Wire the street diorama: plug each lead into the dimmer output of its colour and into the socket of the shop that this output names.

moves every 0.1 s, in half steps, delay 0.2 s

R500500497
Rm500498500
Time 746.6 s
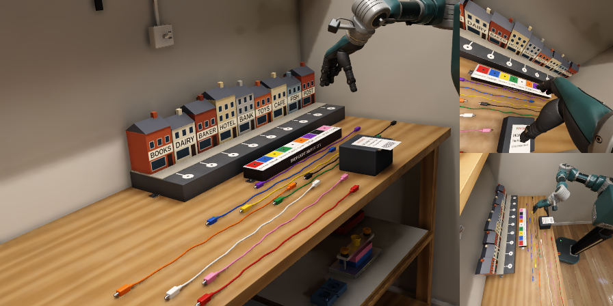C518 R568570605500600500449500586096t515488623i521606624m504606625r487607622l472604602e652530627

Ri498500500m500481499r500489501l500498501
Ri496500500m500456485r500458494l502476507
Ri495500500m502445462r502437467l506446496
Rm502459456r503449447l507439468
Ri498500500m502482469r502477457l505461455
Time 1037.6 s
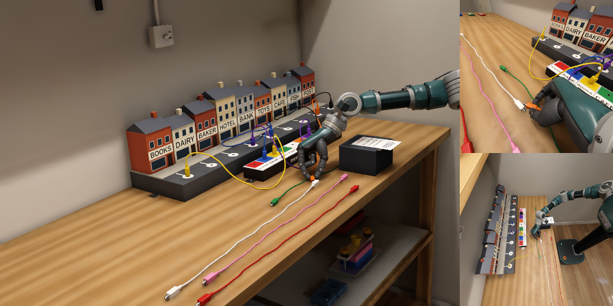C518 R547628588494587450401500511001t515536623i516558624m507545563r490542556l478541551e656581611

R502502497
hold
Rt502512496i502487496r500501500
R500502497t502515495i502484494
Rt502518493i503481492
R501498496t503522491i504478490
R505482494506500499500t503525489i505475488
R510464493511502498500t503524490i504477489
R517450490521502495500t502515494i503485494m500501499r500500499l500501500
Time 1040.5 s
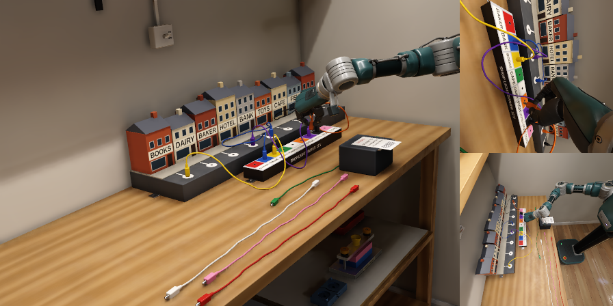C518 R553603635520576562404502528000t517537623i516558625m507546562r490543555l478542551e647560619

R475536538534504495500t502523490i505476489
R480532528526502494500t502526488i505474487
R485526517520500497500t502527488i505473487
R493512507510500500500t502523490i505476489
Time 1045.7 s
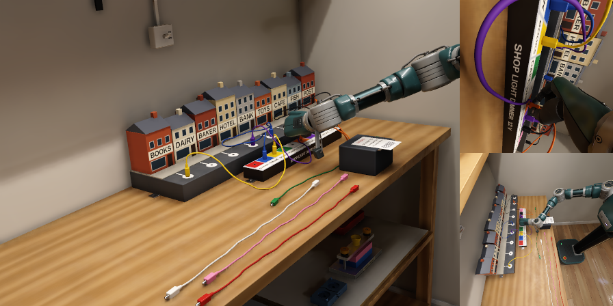C518 R547617649528548583405501532000t514539624i516559626m507546563r490543555l478542551e636567612

hold
hold
hold
hold
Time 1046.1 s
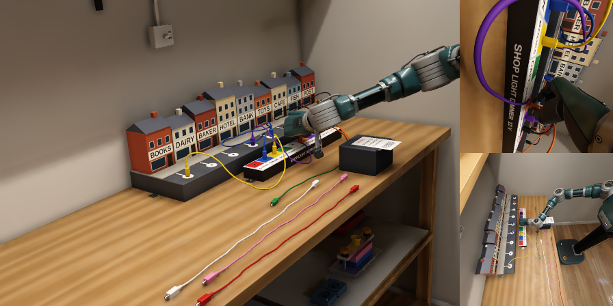C518 R547617649529548583405502532000t514539624i516559626m507546563r490543555l478542551e635567612

hold
R511512498496500499500
R514518498493500500500t506534482i508463479
R516522499t506535481i508461478
R513522499t507535481
R513520499i509459477
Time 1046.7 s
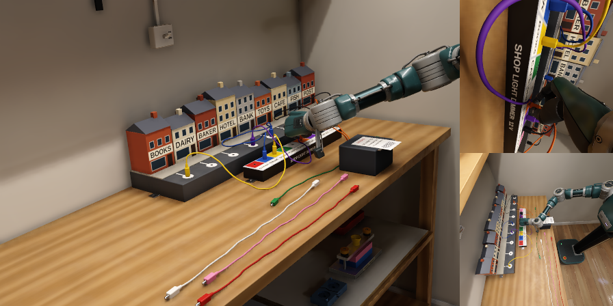C518 R548618649528550582405501531000t513540623i515560626m507546563r490543555l478542551e636567612

Re497500500
hold
hold
R513518499
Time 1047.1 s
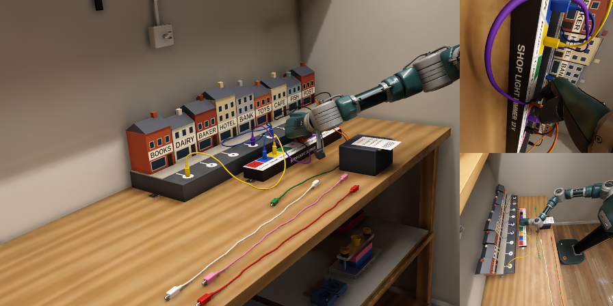C518 R548619649527550582405501531000t512542623i515562627m507546563r490543555l478542551e637567612

R513520499
R510514500
R506506499
R502498497
R502492497
R502492497
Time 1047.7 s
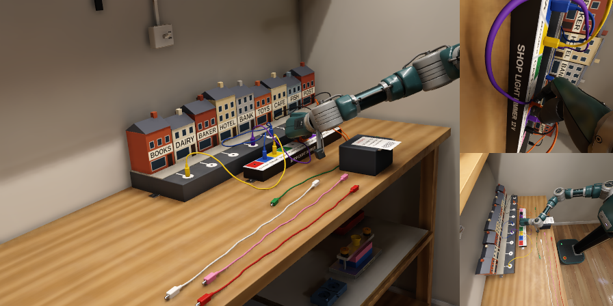C518 R548619649527551582405501531000t513543623i515563627m507546563r490543555l478542551e636567612

R502494497
hold
hold
R502498497
R502500497t506531482l500499500
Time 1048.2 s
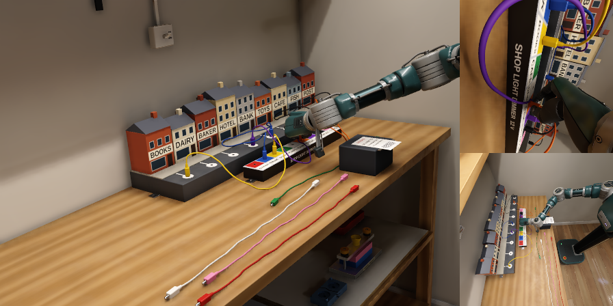C518 R548618649528551581405502532000t514542623i515562627m507546563r490543555l478542551e636566613

Rt504522489i506467485m500500502r500499502l500499501
Rt501501498i502488495m500498506r500499504l501498504
Rt501486501i500503498m499499507r500498509l502497506
R502500497t501484502i500505499r500499505l501498507
Rt501484502i500506500m500500502
Rt500493501m500500502r500500502
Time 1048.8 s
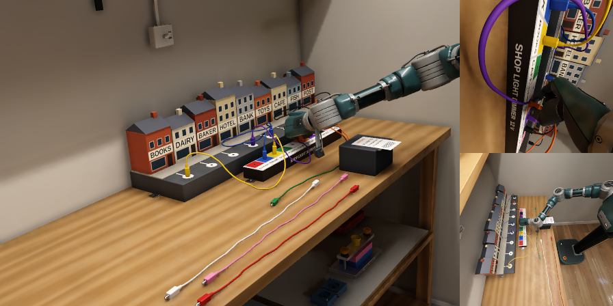C518 R548618649529551581405502532004t515535623i515564625m506544569r490541562l479539556e636566612

Rt500499500i499503500m500500502
R496498495m500500502r500500502l501500501
R494484481i499501500m500500502r500500502
R495466466499502502500t500502500i500498500m500499502r500499502
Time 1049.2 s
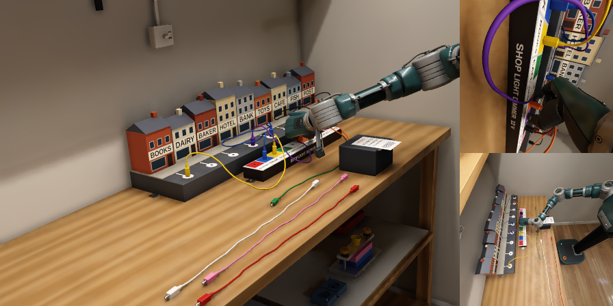C518 R548618649529551581405503532017t515525625i515569625m506544572r490541564l478539559e636567612

R513446472495504504500t500510498i501491498m500499501r500499500l500500499
R537436490491510506500t499501500i500498500m500500501r500499500l500501500
R567440509486516509500t500510498i501490498m500500499r500500499l500500499e554472534
R586452518481522513500t500496501i500502501m500500501r500500501l500500501e573474536
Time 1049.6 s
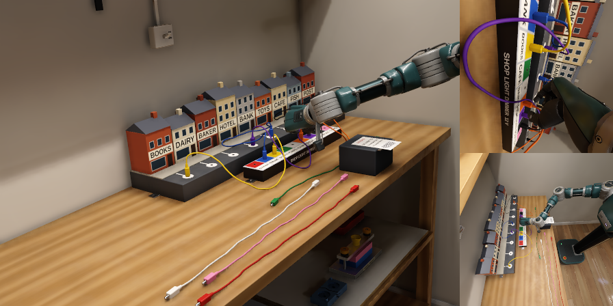C518 R549611644529553579406502533008t515531624i515565625m506543573r490540566l479539559e636565613

R600468523478524514500
R605480522478522514500i499505501
R606490520479522512500
R605496522479522512500
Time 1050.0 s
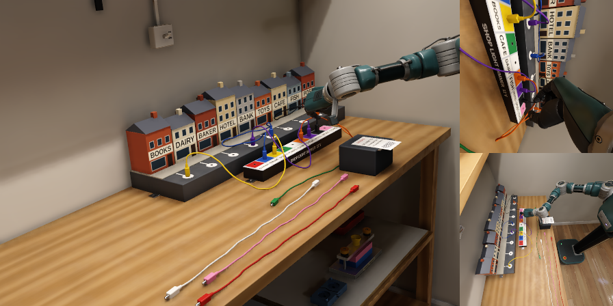C518 R567603647534567566412499547011t515529624i516565625m506543574r490540566l479539560e651560620

R604506524479522512500
R602514522481522513500e596478503
R595524522481522513500
R580534519481520513500
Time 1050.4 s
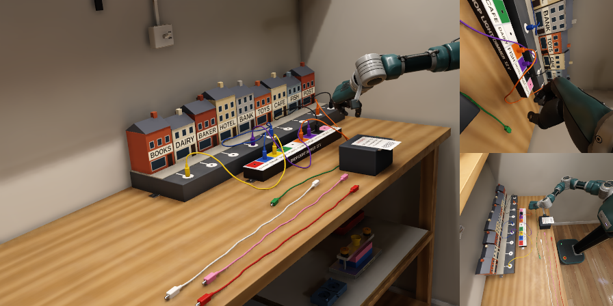C518 R589603652536579550420498560012t515528625i515566625m506543574r490540566l479539560e672558623

R555538516487512508500
R533534509493506503500
R513520502
hold
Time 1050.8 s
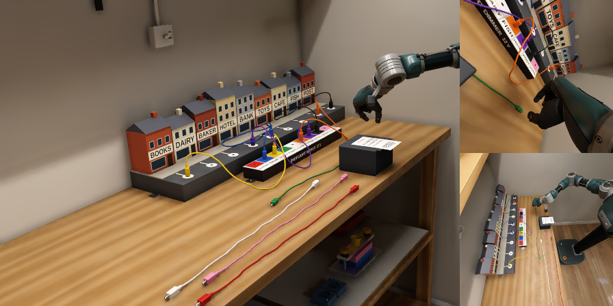C518 R604611655534586537427500569012t515528625i515566625m506543574r490540566l479539560e687555622

hold
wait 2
R504518508
R507536517
R509548521502500501500
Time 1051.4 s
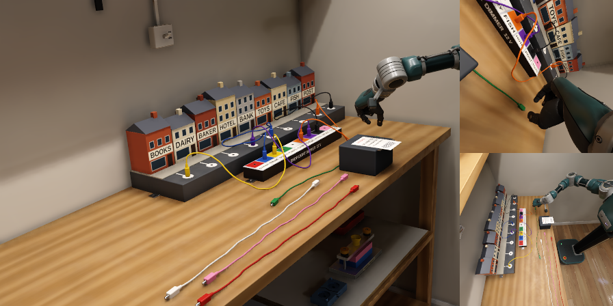C518 R605613656535587536428501569012t515528625i515566625m506543574r490540566l479539560e688555622

R509546521
R508538516
R506530509
R505526504
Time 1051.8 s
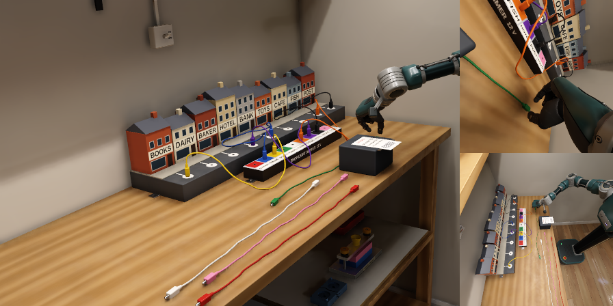C518 R607622660535586536428500569012t515528625i515566625m506543574r490540566l479539560e689557621

R505522504
R505514504
hold
hold
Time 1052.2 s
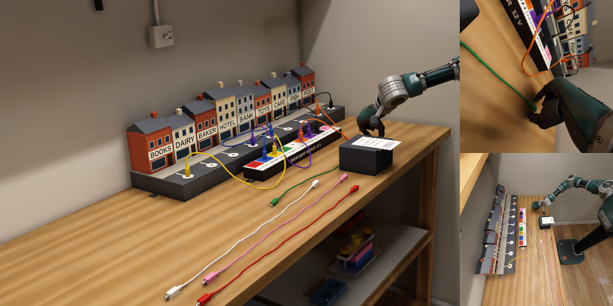C518 R608627662535586537428500569012t515528625i515566625m506543574r490540566l479539560e689559620

R501502498t501506500i500495500
hold
Rt501506500i501495500
Rt501506500i501494500
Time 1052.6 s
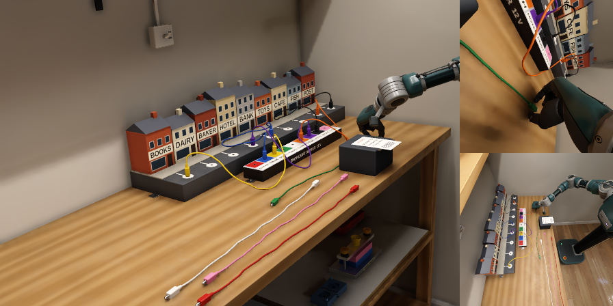C518 R608627662534586537428500569010t514529625i515565626m506543574r490540566l479539560e689560620

Rt501505500i501493500
Rt501506500i501493500
Rt500506500i501491499
Rt500502499i501494498
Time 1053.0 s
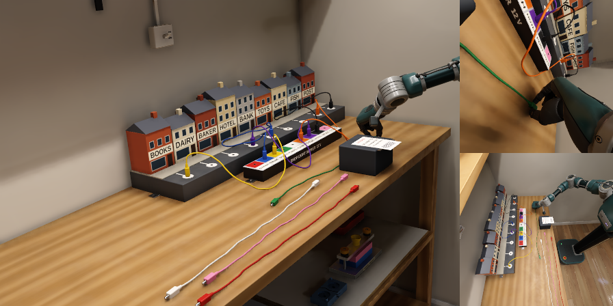C518 R608627663534586537428499569002t515535625i515562627m506543574r490540566l479539560e689560620

R505504496t502512495i503483494m500500498r500500498l500500498
Rt503524489i505473488m500500497r500500497l501500497
Rt504531485i507467483m500500497r500500497
Rm500500497r500500497l501501497
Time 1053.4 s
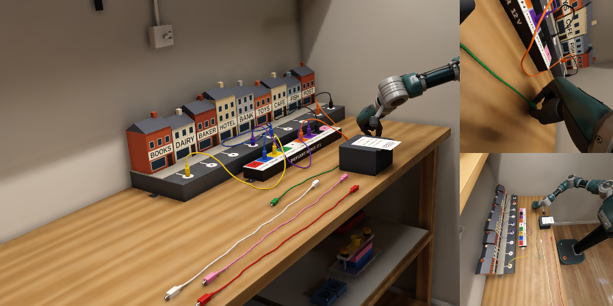C518 R608627663534586537428499569000t515537624i516559626m506543573r490540565l478539559e689559620

Rt504528486m500500497r500500497
Rm500500497r500500497l500500498
Rm500500497r500500497l500500498
hold
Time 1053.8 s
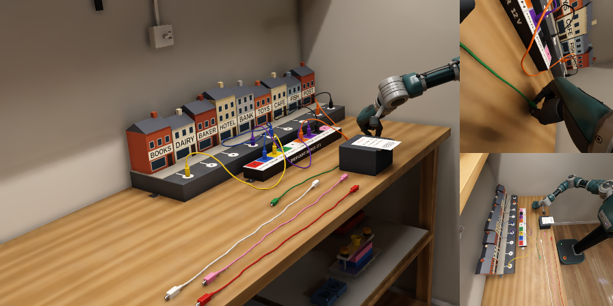C518 R608627663534586537428499569000t515539624i516559626m507544570r490540562l479540556e689559620

Rm500500497r500501497l500501498
hold
Rt504528487m500500497l500501498
R504500495m500500497r500501498l500501498
R502482497498502503500
R501460498497506510500
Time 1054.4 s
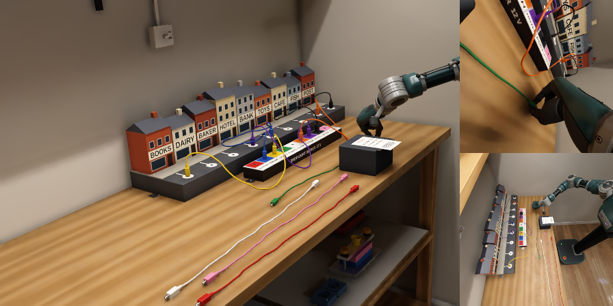C518 R608627663534586537428499569000t515539624i516559626m507544565r490541558l478541552e689559620

R497444500496512519500t503525489i506470486m500501499r499502499
R496442502496516526500t502518493i504478491
R490442507495518531500t502513496i503483494m500501499e518474503
R486444509494520533500e513480502
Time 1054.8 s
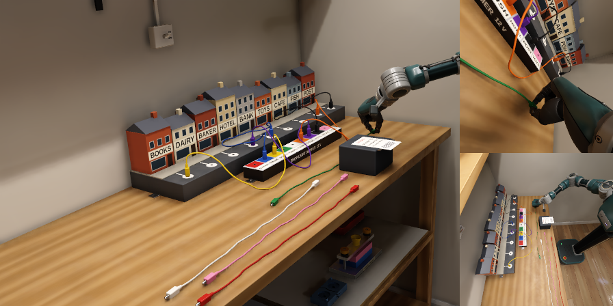C518 R608620663528590533432494573000t515538624i516559626m507544563r490542556l478542551e691557620

R479448512494520533500e506488502
R475452514494520533500t502515495
R471452516495520534500
R468454517495520534500
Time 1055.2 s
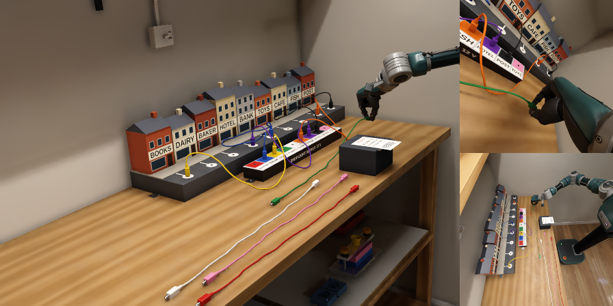C518 R603609665510596527446483582000t515536625i516558626m507545562r490543556l478542551e694553620

R465460517494520533500
R463464520494520533500
R460468521495520534500
R459472522495520534500
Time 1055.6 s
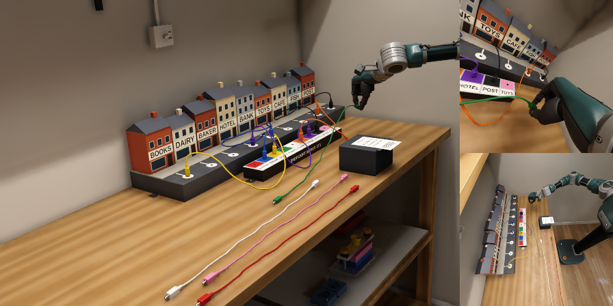C518 R596600669490597523464475590000t515537625i516558626m507545562r490543556l478542551e693553621

R458476521495520534500
R458480521495520534500
R458484521495520534500
R459488522494520533500
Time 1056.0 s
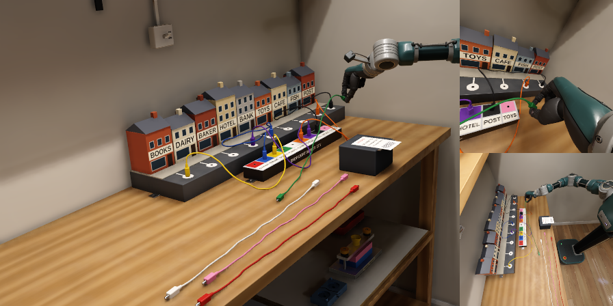C518 R586595674470593522483472595000t515537625i516558626m507545562r490543556l478542551e688556621

R459494522494520533500
R459500519495520534500e464524496
R461506516495520534500e465524494
R464510516495520534500
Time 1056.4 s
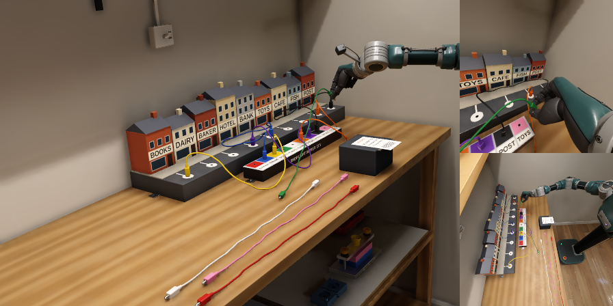C518 R577593680452585523504475597000t515537625i516558626m507545562r490543556l478542551e681561621

R467516515495520534500
R469522515495522534500
R473530513495522534500
R476534510494520533500
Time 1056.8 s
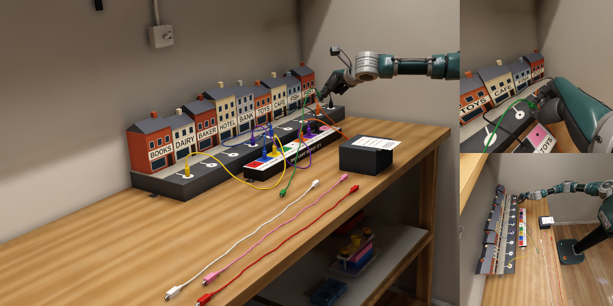C518 R569596684437572529523482596000t515537625i516558626m507545562r490543556l478542551e674567619

R483538507494518533500i502485494
R488540503496518529500
R492536501498514523500
R493524500497510518500e484518488
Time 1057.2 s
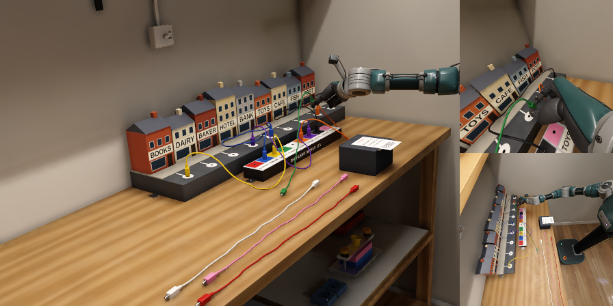C518 R564603687426558536539493592000t515537625i516558626m507545562r490543556l478542551e667576615

R498512499499506509500
hold
hold
R501498496500500500500
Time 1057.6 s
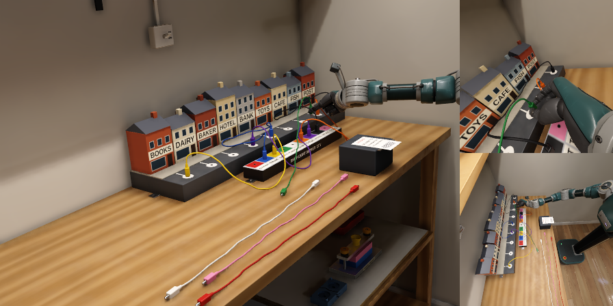C518 R563608687423550540545499589000t515537625i516558626m507545562r490543556l478542551e664580612

hold
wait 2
R486504505496500502500t503516494
R473512513492500504500
R468514514491500506500
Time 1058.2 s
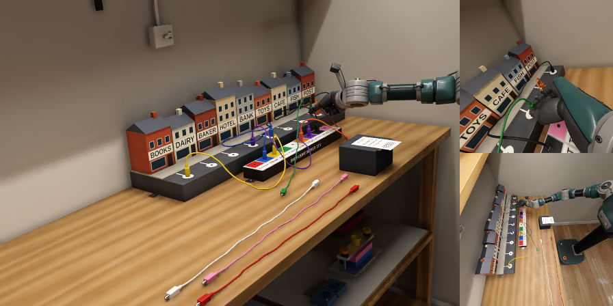C518 R563608687423551540545499589000t515537625i516558626m507545562r490543556l478542551e664580612

R475514511492500504500
R486512505
R497512500
R501510498
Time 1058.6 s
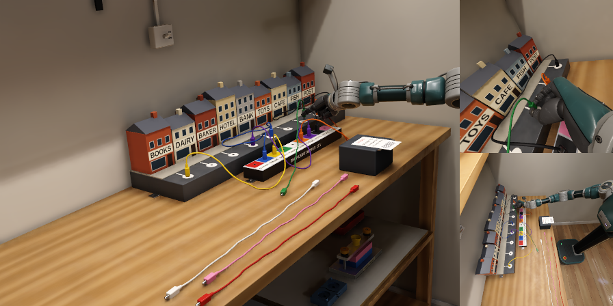C518 R556611690422550536545506589000t515537624i516559626m507545562r490543556l478542551e657580611

R500510497
Rt501514495i503483494
Rt500516494i503482493
R500504497t501519493i504479492
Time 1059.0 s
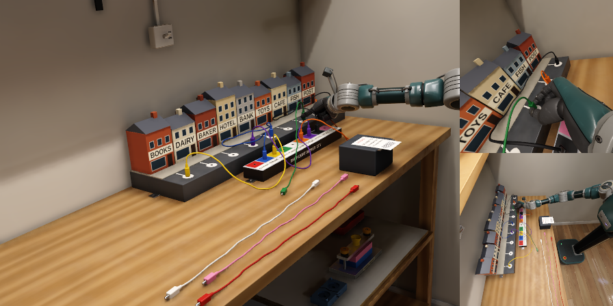C518 R556613690422550537545506589000t516537624i516559626m507545562r490543556l478542551e655581610

Rt501522491i504476490
Rt502525490i504473488
Rt502527488i502471486
Rt502530485i503468483
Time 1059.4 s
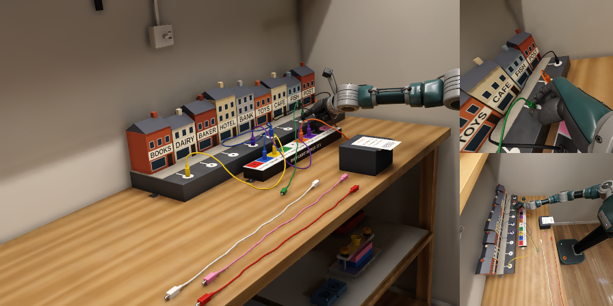C518 R556614690422550536545506589000t516537624i519558626m507545562r490543556l478542551e655581610

Rt503530486
hold
R501502496
R501506496500500500500
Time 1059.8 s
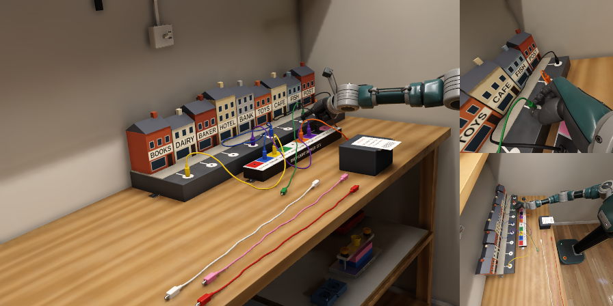C518 R556613690422550536545506589000t516537624i517558626m507545562r490543556l478542551e655581610

R499512494500500503500
R497520493502500504500
R497524493
R497524493
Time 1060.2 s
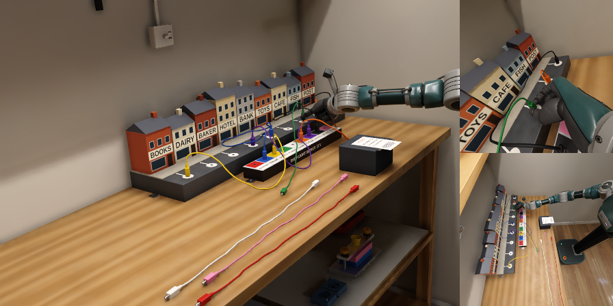C518 R556614690421549537545506589000t516537624i517558626m507545562r490543556l478542551e655582610

hold
hold
hold
R499522494t502532484i506466482
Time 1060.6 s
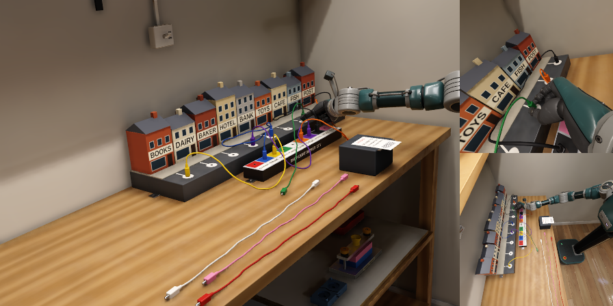C518 R556615690420547538545506589000t517537624i517558626m507545562r490543556l478542551e654583609

R499524494497500500500t502533483i506465481
R497520493502500504500
R499520492505500504500
R497518493498500496500e494496501
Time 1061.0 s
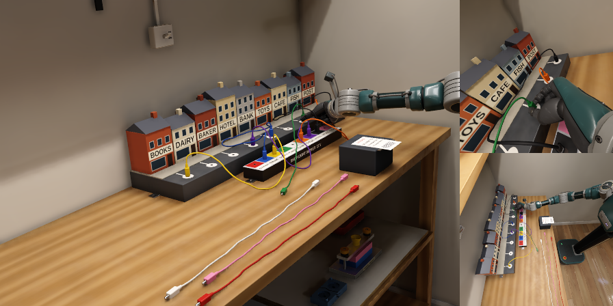C518 R556616690420546538545506589000t517538624i516558626m507545562r490543556l478542551e654583609

R495516496489500487500
R496518495491500491500
R497520493497498500500
R497520493500498503500
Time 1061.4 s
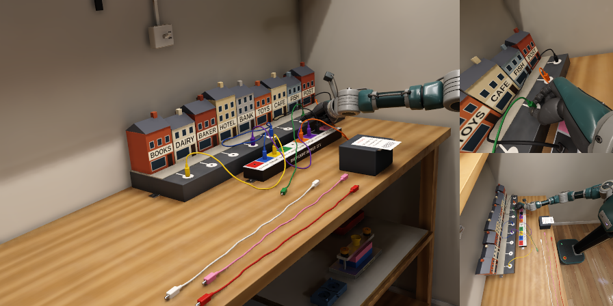C518 R556616690421549537546506589000t517538624i516558626m507545562r490543556l478542551e654582609

hold
hold
R498520496
R500522497
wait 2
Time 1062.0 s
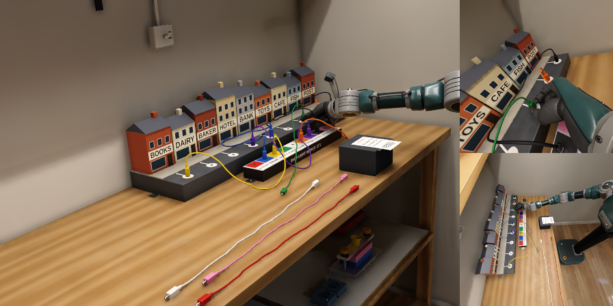C518 R556616690420546538545506589000t517538624i516558626m507545562r490543556l478542551e654582609

R500514497
R500504497
R500498497
R501494498
R502494497
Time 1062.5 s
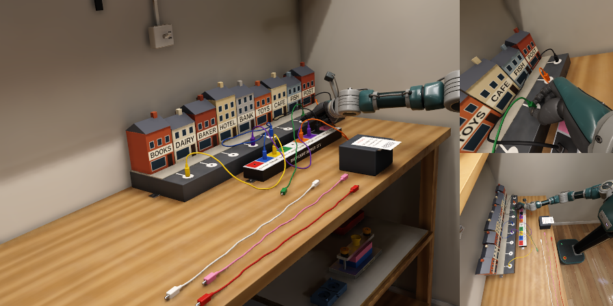C518 R556616690420547537545506589000t517538624i516558626m507545562r490543556l478542551e655582609

hold
Rt503530486i506468484
Rt502522491i504475489
Rt501515495i503482493l500501499
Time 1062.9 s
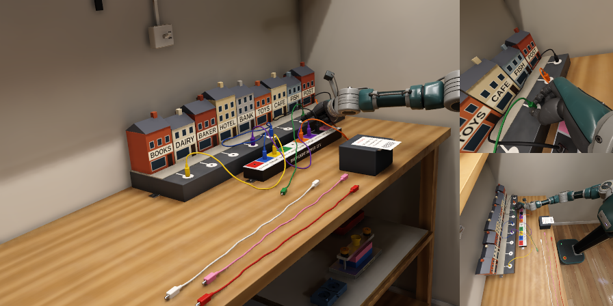C518 R556615690420548537545507589000t516538624i516558626m507545562r490543556l478542551e655582609

hold
R500496497i502481493
R500498497l500499500
R500502497i503482493
Rt501510496i502488495m500500502r500499502l501498502
Rt500499499i500500498m500499507r500498506l501499503
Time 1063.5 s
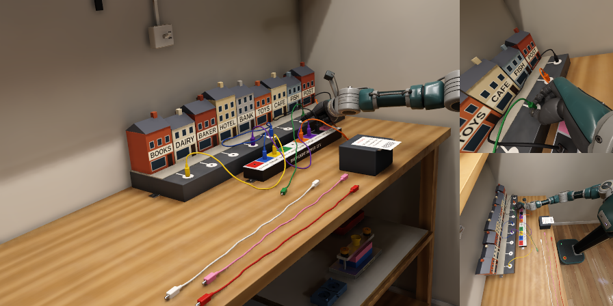C518 R556615690420548537545507589000t515537624i516558626m507545562r490543555l478542550e655582610

Rt500491500i499508499m499499510r500499506l501498506
Rt499490500i498509500m500499505r500498508
Rt500491500i499509500m500500502r500499505
Rt500496500i499504500m500500502l500500502
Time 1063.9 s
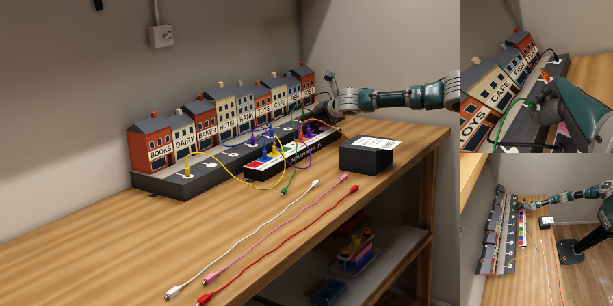C518 R556616690420548537545507589003t515534624i516560625m507544569r490541560l478540554e655582609

Rt500499500i500501500r500500501
R504496495t500501500i500498500m500500503r500500501l501500503
R519482487t501509498i501493498m500500501r501500500l501500501
R534464477t500501500i500498500m500500502r500500501l501500502
